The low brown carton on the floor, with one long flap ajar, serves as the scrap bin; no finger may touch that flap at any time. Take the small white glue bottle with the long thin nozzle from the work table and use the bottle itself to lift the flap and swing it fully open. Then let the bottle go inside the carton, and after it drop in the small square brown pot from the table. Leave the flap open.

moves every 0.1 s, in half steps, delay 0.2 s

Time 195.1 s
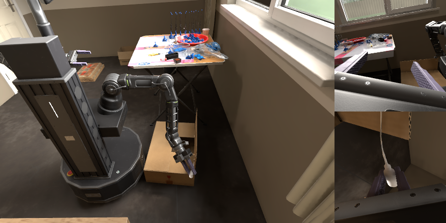C538 R529751407543562435575435488024e490632484 L341627587600507498495538408110e254589514

R570522492492504503500e494568532
R562532494493502501500e490574517
R555538495493502501500
R544540496495502502500
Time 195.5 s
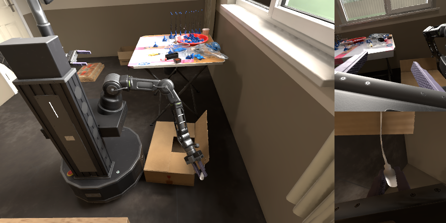C538 R543756405540560431576436489024e489641489 L341628587600508498495538408110e254589514

R532538497496502500500
R525532494496502500500
R518526495497502501500
R510514498
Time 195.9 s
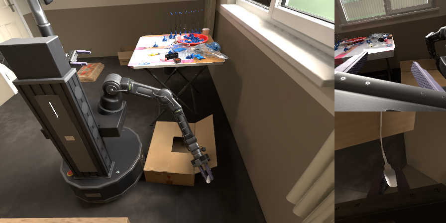C538 R553765405538557427576436490024e485658482 L341627587600508498495538408110e254589514

R503504499
hold
R498498499498500499500
hold
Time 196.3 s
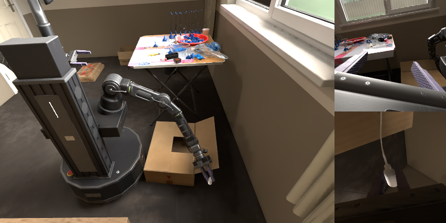C538 R554767404538557427577436490024e484661480 L341627587600508498495538408110e254589514

hold
hold
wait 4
R490484502
R480464504
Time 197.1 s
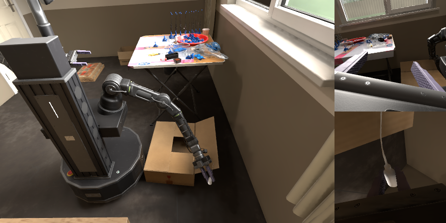C538 R554767404538556427576436491024e483662480 L341627587600508498495538408110e254589514

R470448513502500501500
R460444524505502503500
R461470555515502500500
R467504586524502500500
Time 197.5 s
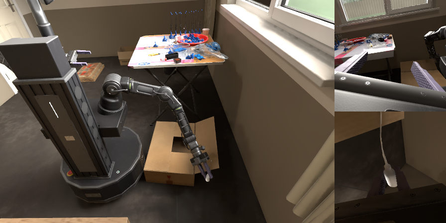C538 R548757408538558428577437490024e488648490 L341627587600508498495538408110e254589514

R468518602529502500500
R469518605530502501500
R469518605535502501500
R471518606537500502500
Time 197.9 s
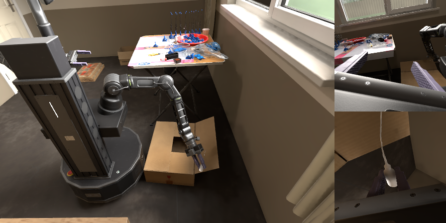C538 R541759428538571441576440476024e488636498 L341627587600507498495538408110e254589514

R472518608537500502500
R473516611538500500500
R474516609536500499500
R475518607536500499500
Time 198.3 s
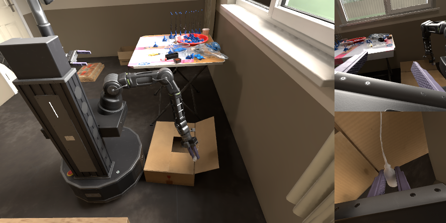C538 R534763452537585462577449461024e489625492 L341628587600507498495538408110e254589514

R475518607533500500500
R477518606531500499500
R476520605530500501500
R476524599529500500500
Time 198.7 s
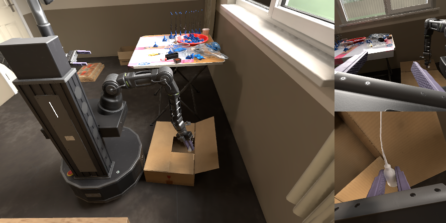C538 R528768476537591483576460449024e489622484 L341627587600507498495538408110e254589514

R482538573521500498500
R489554543512500499500
R495564520
R499568506503500499500
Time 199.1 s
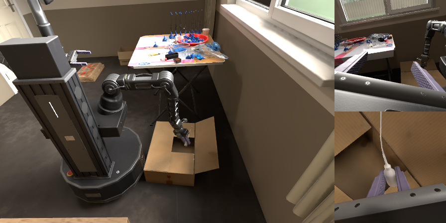C538 R523776493537593497576468444024e489630480 L341628587600507498495538408110e254589514

R500572500
R499570497
R498568499
R500566500
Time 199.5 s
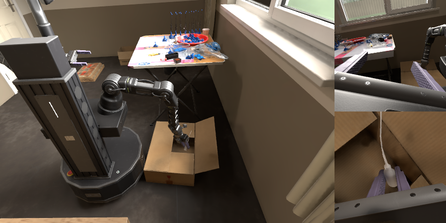C538 R523793493537593498576469443024e488647480 L341627587600508498495538408110e254589514

R500552500
R500536500500500500528
R500518500
hold
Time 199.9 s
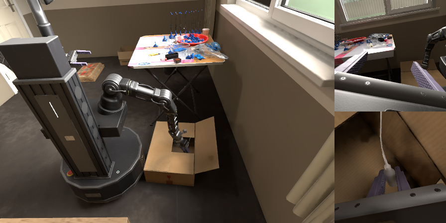C538 R523804493537593498576469443024e485657481 L341627587600508498495538408110e254589514

hold
hold
R500498500
hold
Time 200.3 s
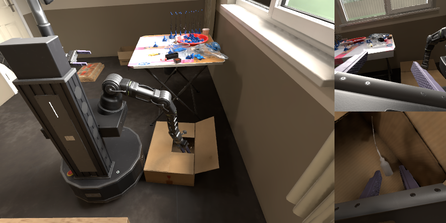C538 R523805493537593498576469443052e484660481 L341628587600507498495538408110e254589514

hold
hold
hold
hold
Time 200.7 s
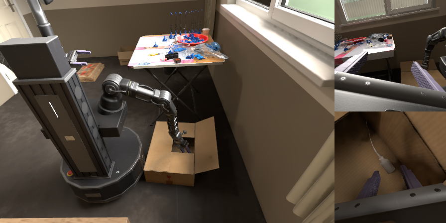C538 R523805493537593498576469443052e484660481 L341628587600507498495538408110e254589514

hold
hold
hold
hold
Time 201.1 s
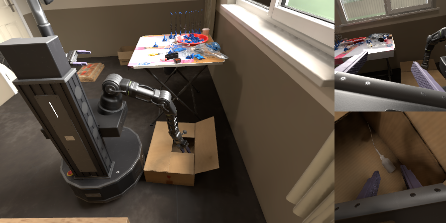C538 R523805493537593498576469443052e484660481 L341628587600507498495538408110e254589514

hold
R500480500
R500456500
R500434500
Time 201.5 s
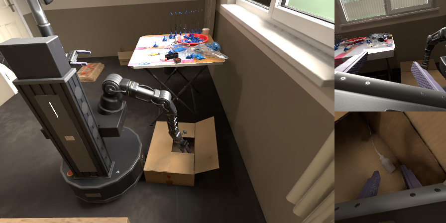C538 R523805493537593498576469443052e484660481 L341628587600508498495538408110e254589514

R500418500500500500515
R499404502
R497396505
R497396516501502498500
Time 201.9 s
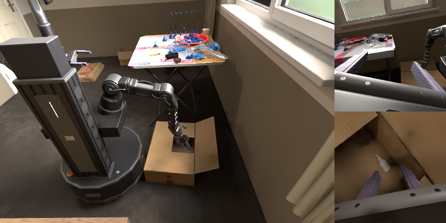C538 R523789493537593498576468444052e488646479 L341628587600507498495538408110e254589514

R496398527502504496500
R495398531502504496500
R494398532503504497500
R495400535504506495500
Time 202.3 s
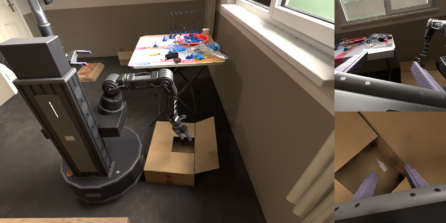C538 R522763499540592499574467442067e488618481 L341628587600507498495538408110e254589514

R495400535503506495500
R493400534502504496500
R492398536502504496500
R494398537503506495500
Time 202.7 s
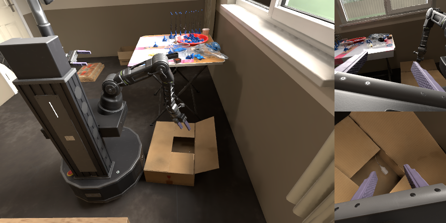C538 R521741506543590499571466438067e482598485 L341628587600507498495538408110e254589514

R494400537503506495500
R492400536504504495500
R492400536504504495500
R491400538503504497500
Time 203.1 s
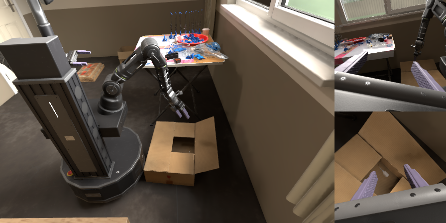C538 R519718514547588500567464435067e468579490 L341628587600507498495538408110e254589514

R491400538503506497500
R491400538504506495500
R493402539504504495500
R493402539504504495500
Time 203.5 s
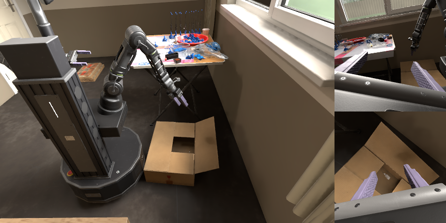C538 R517696523550587501563464431067e451565491 L341628587600507498495538408110e254589514

R491402540503504497500
R490402541503504497500
R490402541505504498500
R489404543505504498500
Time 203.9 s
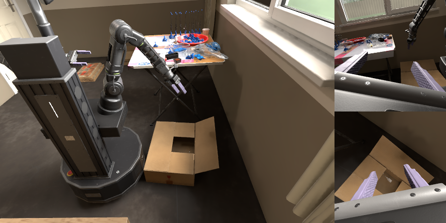C538 R515674532553585502560464428067e436558487 L341628587600507498495538408110e254589514

R491404544505504498500
R490404546507504499500e468492488
R489406548507504499500e476494491
R487408551508504502500e488498492
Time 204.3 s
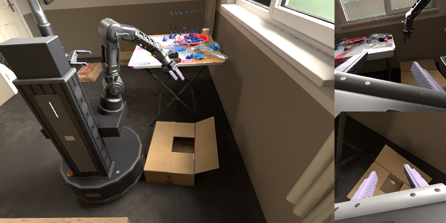C538 R513655540554584504557467425067e428556483 L341628587600507498495538408110e254589514

R486410555510504502500
R486414560511502505500
R485420566512502508500
R485432577515502511500
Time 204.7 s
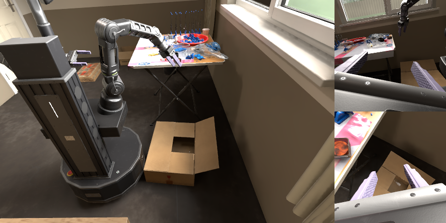C538 R509632554552585509556474421067e425556481 L341628587600507498495538408110e254589514

R483446585517502516500
R487470585516502518500
R490494579516500518500
R494508561513500515500
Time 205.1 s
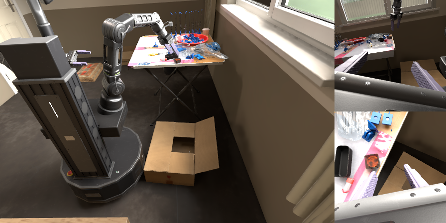C538 R505620573543589518556490418067e435558487 L341628587600507498495538408110e254589514

R497512540508500510500
R499508517
R501502503502500501500
hold
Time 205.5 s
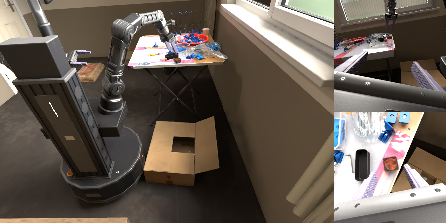C538 R504622583535591523557499418067e441560492 L341628587600507498495538407110e254589514

hold
R499498497
hold
hold
R499498497
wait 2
R506512501
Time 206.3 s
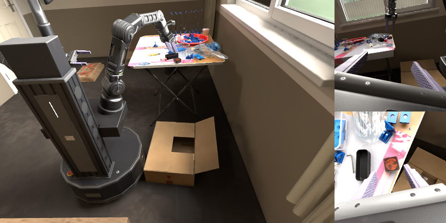C538 R504622582535591524557500418067e441560492 L341628587600507498495538408110e254589514

R514528504
R518540508500498500500
R518542508
R516540508
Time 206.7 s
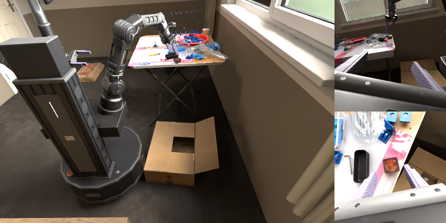C538 R507628584535591524557500418067e443561493 L341628587600507498495538407110e254589514

R515538507
R513534506502498501500
R511532505
R507528503
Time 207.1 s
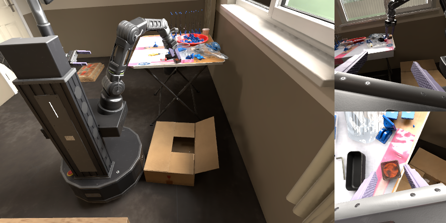C538 R510637586534591524558500419067e446563496 L341628587600507498495538407110e254589514

R505522504
R502512501
R500502500
hold
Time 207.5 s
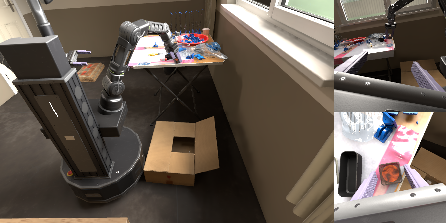C538 R511642587534591525558500419067e448564497 L341628587600507498495538407110e254589514

R498498499500500500460
R499498497500500500460
R501498498500500500460
hold
R498498499500500500460
R498498499500500500460
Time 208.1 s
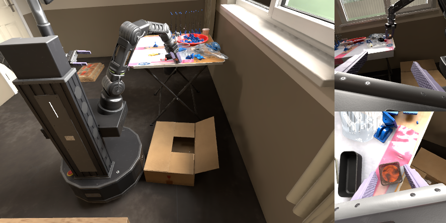C538 R512642587534591525558500419060e448564497 L341628587600507498495538408110e254589514

R500498500501500498460
R501498498501500498490
R499500497500500500490
R499500497500500500490
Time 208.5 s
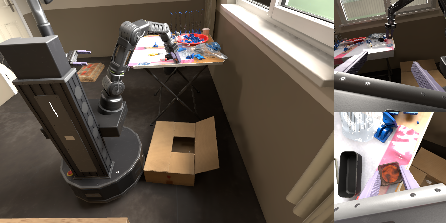C538 R511642587535590525558500419047e448564497 L341628587600507498495538408110e254589514

hold
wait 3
R497480497
R494458493
R492436488
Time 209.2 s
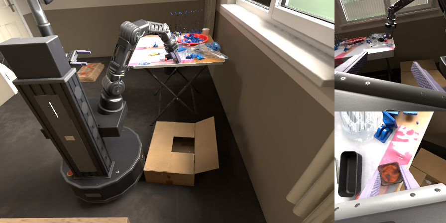C538 R511642586534591525558500419047e448564497 L341628587600507498495538407110e254589514

R491426476498502499500
R494428447494504495500
R497442420492506490500
R500464401488506488500
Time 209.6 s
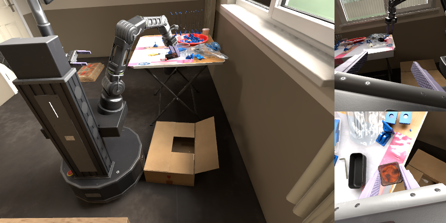C538 R510626580537590522557497418047e442560492 L341628587600507498495538407110e254589514

R502490395484508486500e435482464
R505528408484508486500
R507562424487508490500
R507584442491506496500
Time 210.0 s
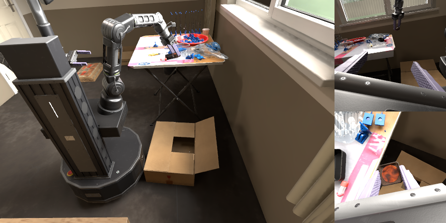C538 R510624559547587512552483416047e428556483 L341628587600507498495538408110e254589514

R508594455494506499500
R508598464
R506598468497502501500
R505598469499502502500
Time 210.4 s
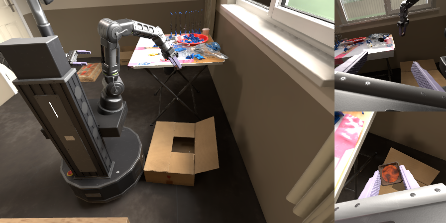C538 R512645548549587505548478415047e428556483 L341628587600507498495538408110e254589514

R506600472501502503500
R505600474500502504500
R505600474500502504500
R506600472502500505500
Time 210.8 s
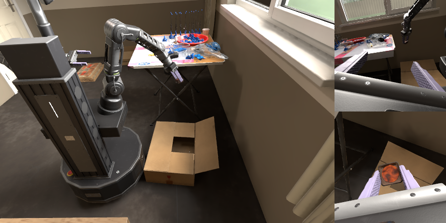C538 R513667542547588504547478414047e436558487 L341628587600507498495538408110e254589514

R505598474503500503500
R506598472503500503500
R506598472502500505500
R506598472502500505500e569544512
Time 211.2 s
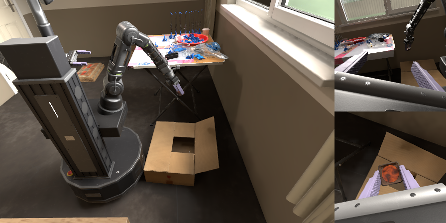C538 R515690536544590504547481414046e449564492 L341628587600508498495538408110e254589514

R507596470503500503500
R508596468505502504500
R508596468504502506500
R508596468502500505500
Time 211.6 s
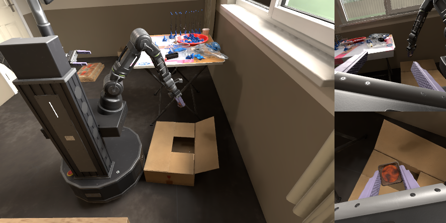C538 R516710531540591505548484414046e461572494 L341628587600508498495538408110e254589514

R509596467503500503500
R509596467503500503500
R509594467503500503500
R510594465505500504500e545590455
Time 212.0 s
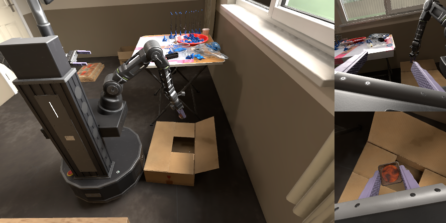C538 R517735523535593507548488413046e479593492 L341628587600508498495538408110e254589514

R510594463505500504500e538592451
R510594463503500503500
R509594462503500503500
R508592459503500503500
